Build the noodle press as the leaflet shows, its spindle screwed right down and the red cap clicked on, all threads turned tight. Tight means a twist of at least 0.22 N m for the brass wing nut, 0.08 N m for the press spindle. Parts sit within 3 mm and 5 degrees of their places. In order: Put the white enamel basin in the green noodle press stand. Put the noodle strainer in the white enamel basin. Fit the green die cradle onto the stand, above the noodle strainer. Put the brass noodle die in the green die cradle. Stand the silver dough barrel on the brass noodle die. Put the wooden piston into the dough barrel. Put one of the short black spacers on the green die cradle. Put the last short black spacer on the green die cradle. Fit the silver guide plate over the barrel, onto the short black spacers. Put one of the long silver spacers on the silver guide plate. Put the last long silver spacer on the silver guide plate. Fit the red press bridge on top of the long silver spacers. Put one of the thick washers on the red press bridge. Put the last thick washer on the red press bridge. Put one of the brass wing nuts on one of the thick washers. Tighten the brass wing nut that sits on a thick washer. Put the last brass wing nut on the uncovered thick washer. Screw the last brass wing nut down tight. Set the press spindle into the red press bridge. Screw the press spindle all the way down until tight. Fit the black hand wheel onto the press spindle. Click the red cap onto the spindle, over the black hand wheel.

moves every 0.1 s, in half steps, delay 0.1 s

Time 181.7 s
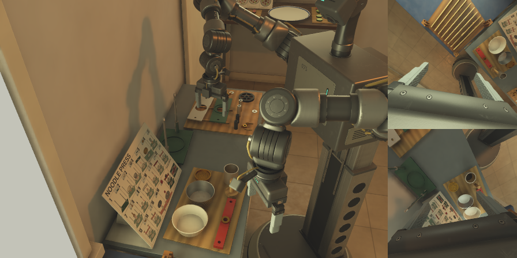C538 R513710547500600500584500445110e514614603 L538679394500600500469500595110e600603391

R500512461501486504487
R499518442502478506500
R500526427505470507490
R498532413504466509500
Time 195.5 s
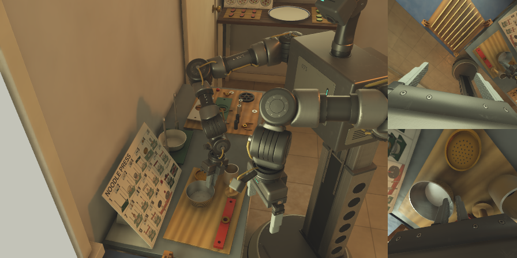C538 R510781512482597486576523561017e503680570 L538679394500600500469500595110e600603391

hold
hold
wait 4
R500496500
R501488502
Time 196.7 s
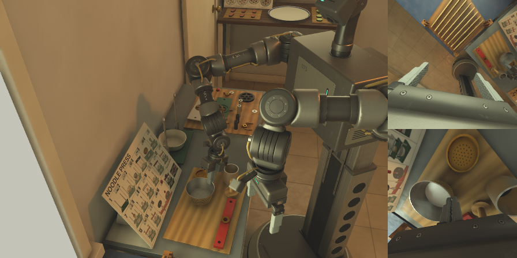C538 R510776514482597486576522561002e501675574 L538679394500600500469500595110e600603391

R485448583500506500500e491452581
R484452598500510500500e498454593
R484456609500514500500e503458608
R485460611500516500500e511462612
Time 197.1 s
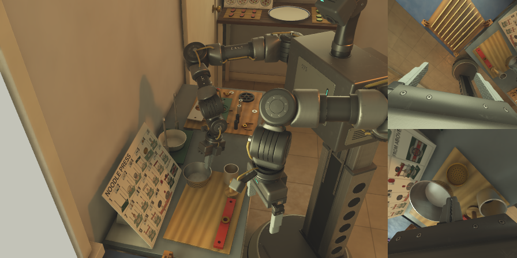C538 R507766532482597487579523557002e500666593 L538679394500600500469500595110e600603391

R483464612500518500500
R480466613500520500500
R475466613500520500500
R470468610500520500500
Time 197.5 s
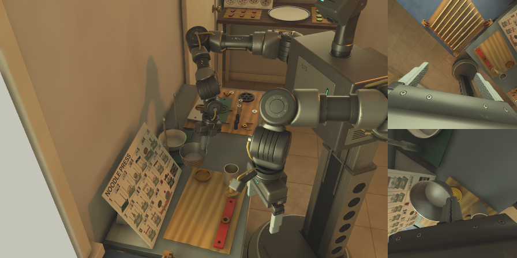C538 R504759551480597489585523548002e504661611 L538679394500600500469500595110e600603391

R463470609502520499500e549476605
R457476605502520499500e551480594
R448488598500518500500e551488581
R443506591500518500500e545504566
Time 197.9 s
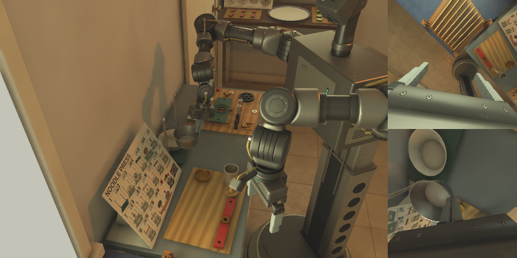C538 R496753576480598492591522534002e517656637 L538679394500600500470500595110e600603391

R442528576501520502500e529518540
R444548565501520502500e514524520
R453568546501518502500e500530500
R464574529501516502500
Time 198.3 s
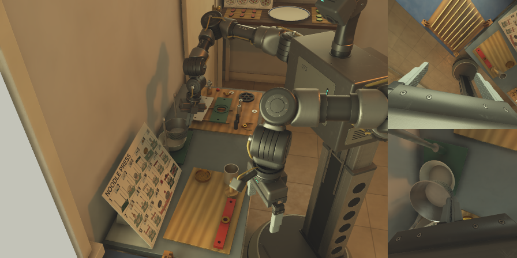C538 R485760591479598495595522522002e520661642 L538679394500600500469500595110e600603391

R480568514501512502500
R490556506
R496536501
R500522500500502500500
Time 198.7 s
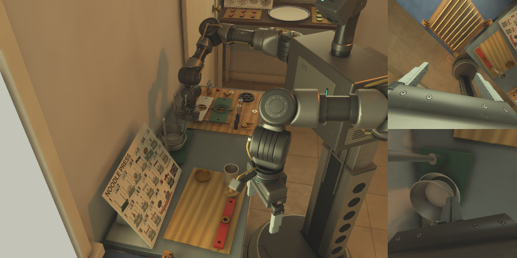C538 R481773594478598497596522516002e519667639 L538679394500600500469500595110e600603391

hold
hold
hold
hold
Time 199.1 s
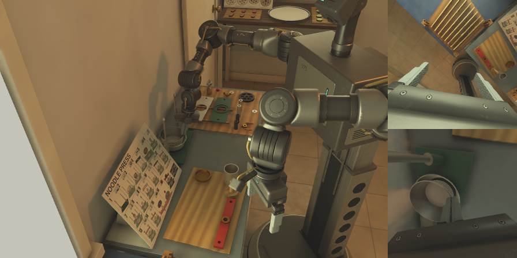C538 R481775594478598497596522515002e518668639 L538679394500600500469500595110e600603391

hold
R500500500
R498504501499500498500
R498508501
R499510498
R500510500
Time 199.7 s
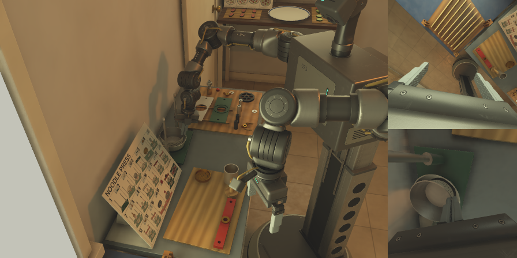C538 R480776594479598496597521515002e518668638 L538679394500600500469500595110e600603391

R500512500
R501512502
hold
hold
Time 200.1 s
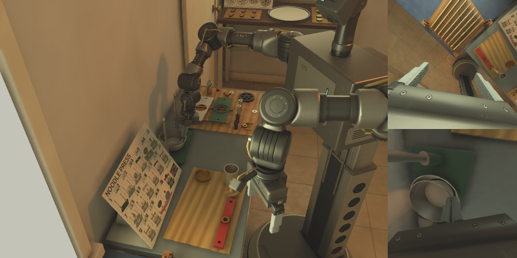C538 R480778594479598497597522515002e518670638 L538679394500600500469500595110e600603391

R500500500
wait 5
R500500500500500500513
hold
hold
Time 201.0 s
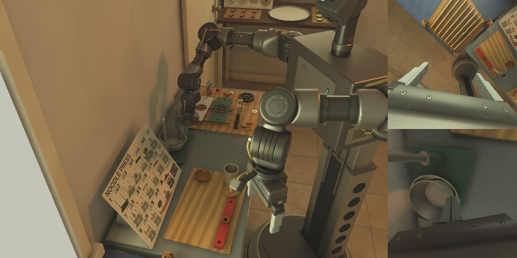C538 R480778594479598497597521515003e518670637 L538679394500600500469500595110e600603391

hold
R502496499
R503492501
R505480502
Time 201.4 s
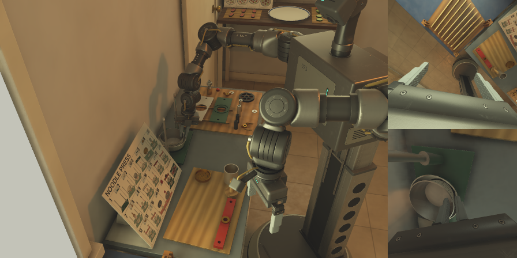C538 R480778594479598497597521515015e518670638 L538679394500600500469500595110e600603391

R511468506
R518458514
R530452527
R543458545499500498504
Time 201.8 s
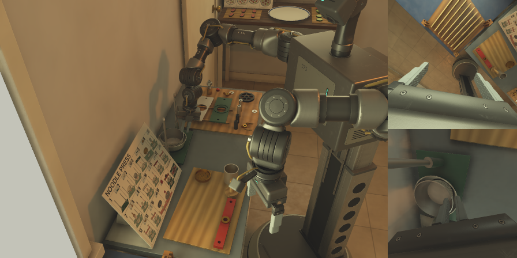C538 R483771596479598497597521515015e520667641 L538679394500600500469500595110e600603391

R553472565501502497500
R561490579500506496511
R567508590500510494500
R569520595499514492517
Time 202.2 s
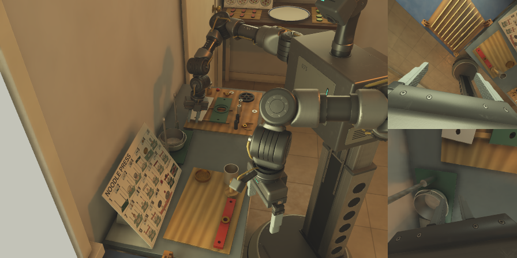C538 R496767611481598497598519511029e535664657 L538679394500600500469500595110e600603391

R570526597501516491500
R570528597500520489521
R571532595499522487500
R570532593499522487522
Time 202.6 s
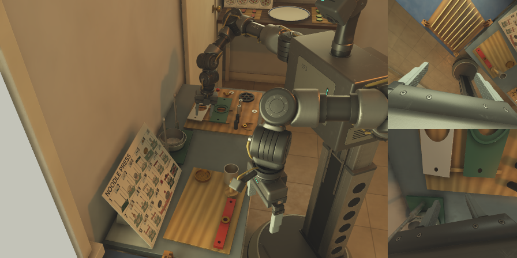C538 R510772630488599499599512498064e551665667 L538679394500600500469500595110e600603391

R571534595499522486500
R567534590498520488517
R560532584498518490500
R551526570499516492506
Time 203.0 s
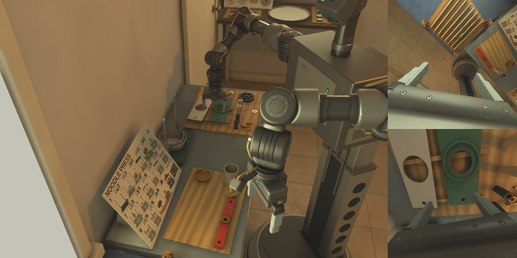C538 R522778647496600499599504486095e560665671 L538679394500600500469500595110e600603391

R541522557500512494500
R528516539499508496500
R516510524
R508504510
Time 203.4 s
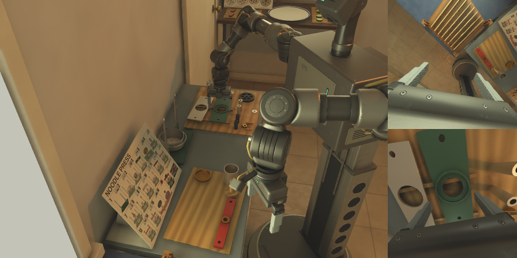C538 R530783657499600498597500478101e566664673 L538679394500600500469500595110e600603391

hold
R502500499
R500500500
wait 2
R503514501502502499500
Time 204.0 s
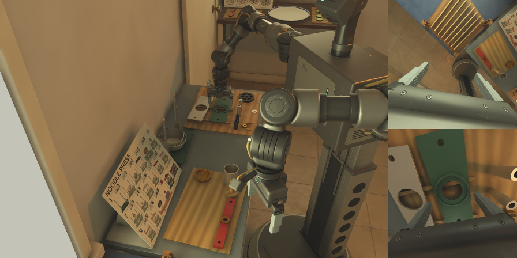C538 R530783658499600498598500478101e566664673 L538679394500600500469500595110e600603391

R507528502504504499500
R505538502
R503536501
R500524500
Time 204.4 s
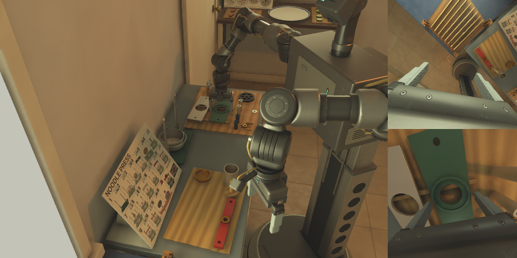C538 R531789658500600499597500476101e561666671 L538679394500600500469500595110e600603391

hold
hold
hold
R500500500502500499460
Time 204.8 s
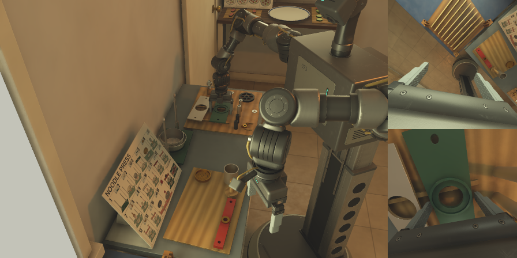C538 R531791658500600499597500476101e560667671 L538679394500600500469500595110e600603391

R500500500502500499460
R499500498500500500460
R502500499500500500460
R500500500500500500490
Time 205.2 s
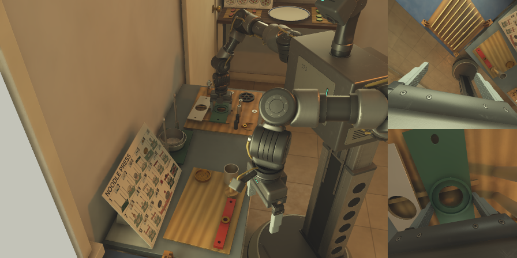C538 R531791658500600500597500476088e560667671 L538679394500600500469500595110e600603391

R500500500500500500490
R500500500500500500490
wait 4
R499494498
R499488498
R495474493
R490458487
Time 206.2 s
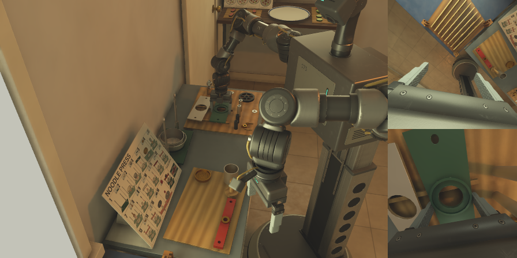C538 R531790658500600500597500476088e560667671 L538679394500600500469500595110e600603391

R480438471
R472430461
R460424447500498500500
R454424436
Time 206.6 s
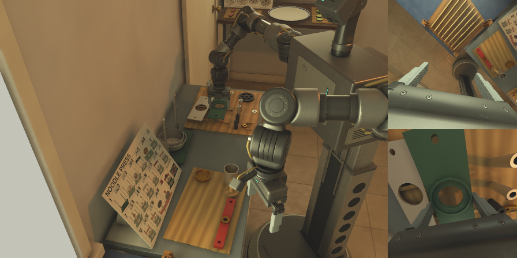C538 R527778652500600500597500476088e564664673 L538679394500600500469500595110e600603391

R449424430500498500500
R448428426
R447428424500498500500
R446428422500498500500
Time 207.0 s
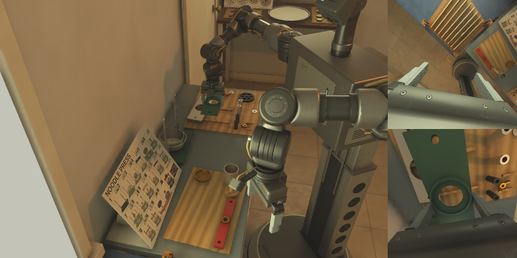C538 R518765640500600500597500477088e559663671 L538679394500600500469500595110e600603391

R446428422
R445430425500498500500
R443430425
R441432426500498500500e427470451 Le500500500
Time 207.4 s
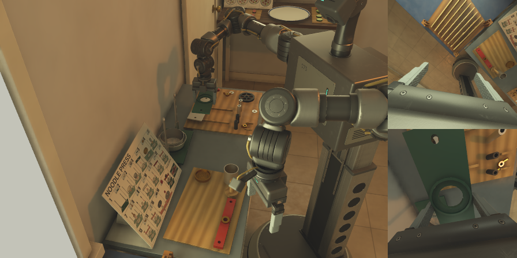C538 R506749623500600500598500478088e544661663 L538679394500600500469500595110e600603391

R441434424500498500500e424454443 Le500500500
R437434426e425440435
R435438427500498500500e429434427
R429442429e436428424
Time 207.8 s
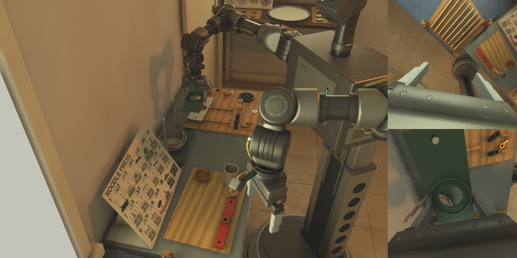C538 R493736609500600500598500479088e529650651 L538679394500600500469500595110e600603391

R426452432500496500500e440436418
R421460434e442444411
R424476442501498502500e448464415
R427488451e455480423
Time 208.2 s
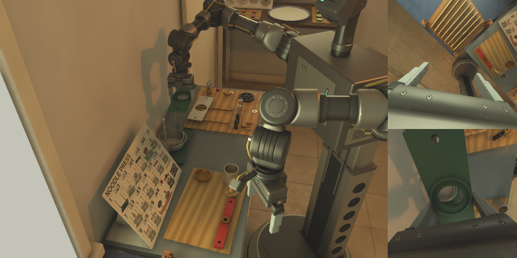C538 R480729597501600500598499481088e520641638 L538679394500600500469500595110e600603391

R443502464e465496438
R458508475
R479512489
R490508495
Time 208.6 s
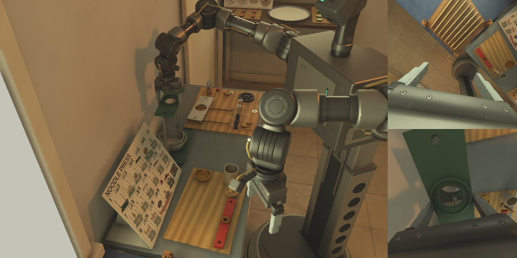C538 R467729588500600500598500481088e512640624 L538679394500600500469500595110e600603391

R497502499
hold
hold
R502498499502500499500
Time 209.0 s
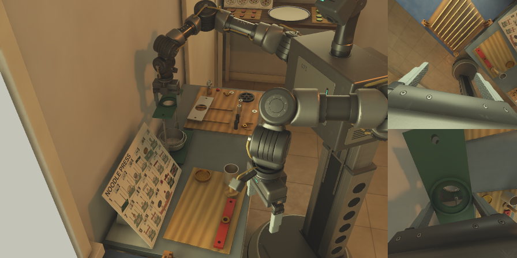C538 R466730588500600500598500481088e511640624 L538679394500600500469500595110e600603391

hold
hold
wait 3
R502494499
hold
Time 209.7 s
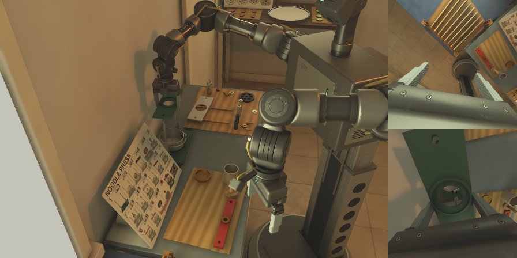C538 R466730588500600500598500481088e511640624 L538679394500600500469500595110e600603391

hold
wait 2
R503500501
R503504501
R503508501502500499500
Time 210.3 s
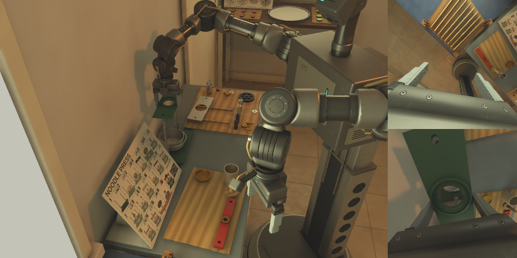C538 R466730588500600500598500481088e511640624 L538679394500600500469500595110e600603391

R502508499
R500508500
R500508500
R502510499
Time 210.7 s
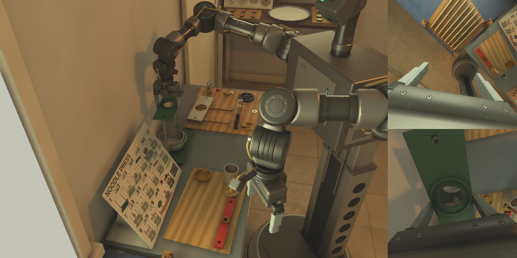C538 R466733588501600501598500481088e511642623 L538679394500600500469500595110e600603391

R502510499
R502510499
R500508500
R500508500
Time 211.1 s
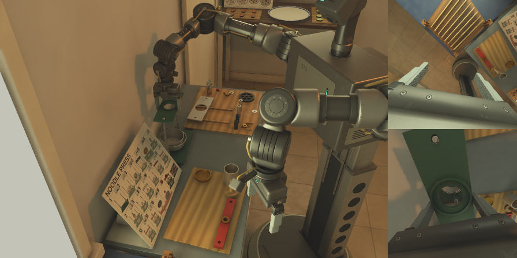C538 R466735588501600501598500481088e510643623 L538679394500600500469500595110e600603391

hold
hold
hold
R502520499
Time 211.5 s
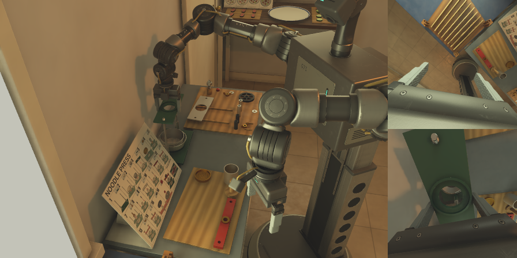C538 R466736588501600501598500481088e510644623 L538679394500600500469500595110e600603391

R502546499
R501572502
R500580500
R500588500e489548487
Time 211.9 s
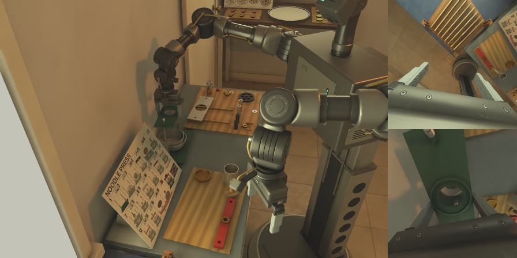C538 R466747588501600501598499481088e508652622 L538679394500600500469500595110e600603391

R502588499e489548483
R502588499e491550482 Le500500500
R502584499e493554481 Le498502501
R500566500e495542482
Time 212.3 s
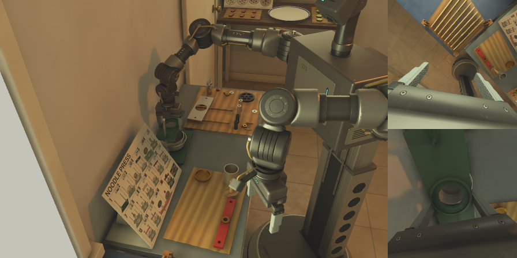C538 R466763588501600501598500481088e507659619 L538679394500600500469500595110e600603391

R501546502
R500520500
hold
R502500499
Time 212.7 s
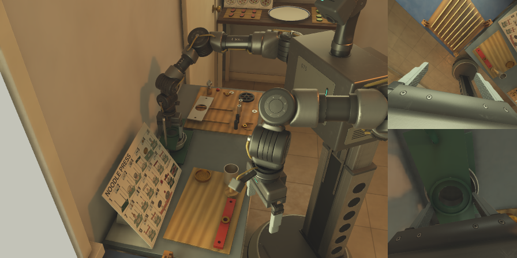C538 R466774588500600501598500481088e506666616 L538679394500600500469500595110e600603391

hold
hold
R500498500
hold
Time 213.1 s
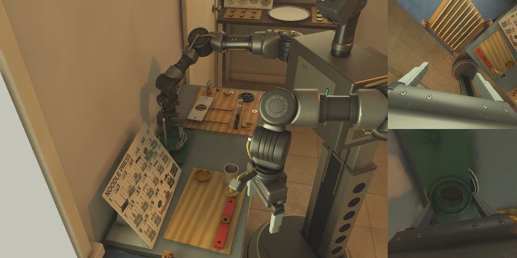C538 R466774588501600501598500481088e506666616 L538679394500600500469500595110e600603391

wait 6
R500500500500500500512
hold
hold
hold
hold
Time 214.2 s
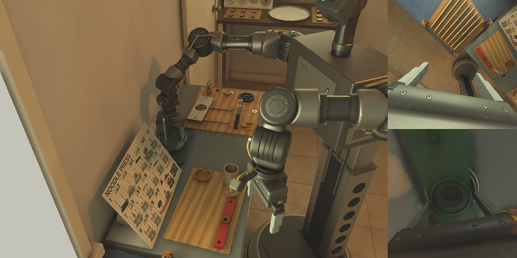C538 R466774588501600501598500481100e506666616 L538679394500600500469500595110e600603391

R502496499
R503490501
R502474499
R504458499
R511444489
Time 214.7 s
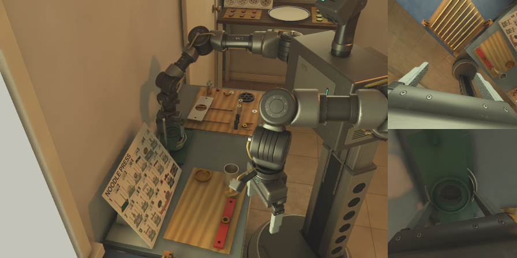C538 R467770588501600501598500481100e506665617 L538679394500600500469500595110e600603391

R522442479500502500500
R537450462500504500500
R550468451500506500496
R561494436500506500500e494492490
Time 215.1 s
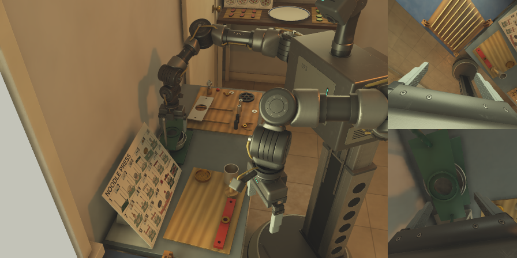C538 R473760581500600501598500479100e507658620 L538679394500600500469500595110e600603391

R565514425500508500494e487506473
R566532421499508498500e484524459
R565540419497508499500e485530455
R561548419497508499500
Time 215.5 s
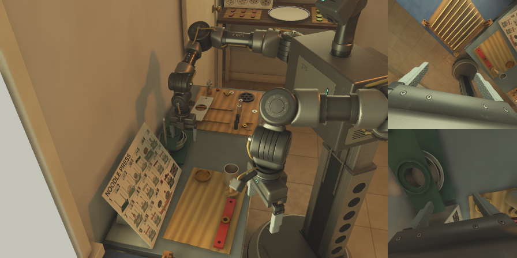C538 R486765566500600501596500473094e505661613 L538679394500600500469500595110e600603391

R558550417500508500496
R553552415500508500500
R549550417498508501500
R541550422497508499500
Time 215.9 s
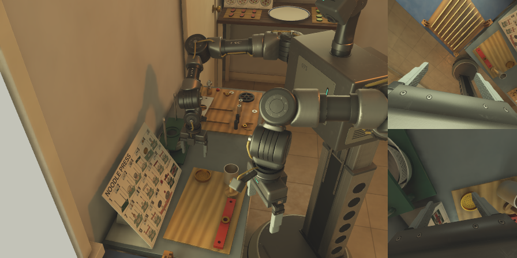C538 R497775549500600501595500468090e502671599 L538679394500600500469500595110e600603391

R535546431497506499500e497540432
R526538445500504500500
R519528460500502500497
R510518475500502500500
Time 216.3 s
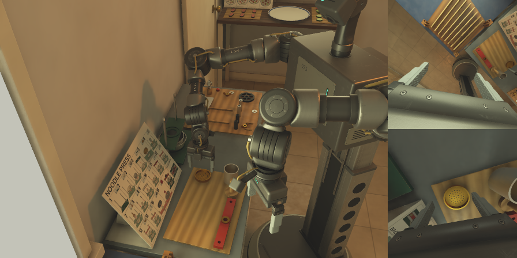C538 R502782538500600500594500465090e501676589 L538679394500600500469500595110e600603391

R506510487
hold
R500500500
hold
hold
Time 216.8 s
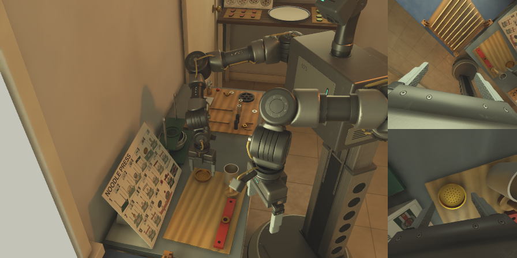C538 R503784536500600500593500464087e502679585 L538679394500600500469500595110e600603391

hold
R500512500
R501524502
R501530502
R500526500
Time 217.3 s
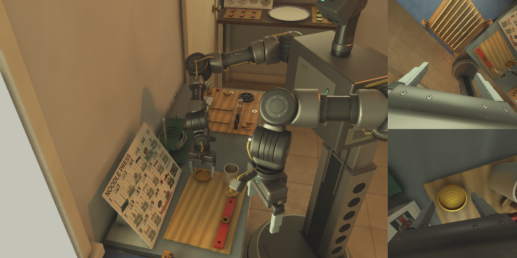C538 R503788536501600500593500464087e502682585 L538679394500600500469500595110e600603391

R500514500
hold
R500500500
hold
R500500500500500500460
R501500502500500500460
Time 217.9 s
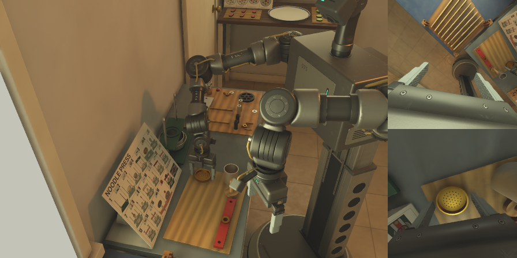C538 R503790536500600500593500464087e503683584 L538679394500600500469500595110e600603391

R501500502500500500460
R500500500500500500460
R500500500500500500490
R500500500500500500490
R500500500500500500490
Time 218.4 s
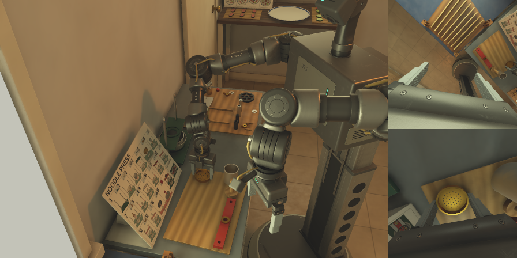C538 R503790536500600500593500464072e503683584 L538679394500600500469500595110e600603391

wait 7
R498502501
hold
hold
R500502500
hold
R500498500
R500494500
R498484505
R494470513
